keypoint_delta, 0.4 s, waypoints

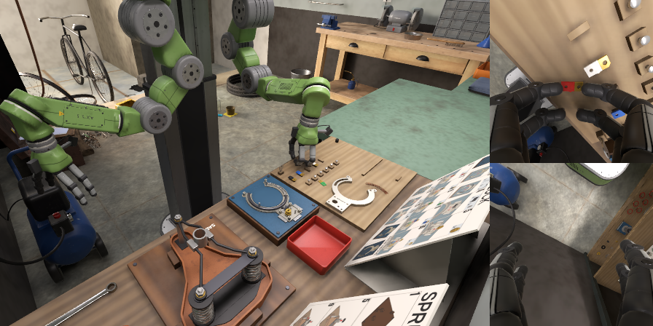R -502 520 584, 0 100 0, 96 0 -28, 126, tips 18 -74 147, 18 74 147, -18 74 147, -18 -74 147. L 196 550 784, -9 100 -2, 15 0 -99, 21, tips 18 19 130, 18 -18 130, -18 -14 129, -18 14 129. Base. Camera 1365, 1 58 82, 100 -1 0

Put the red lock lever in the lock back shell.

R500500500500501499500500498 L485476447501500513500500483t500496499i500505498m500502500r500498500 B500500500
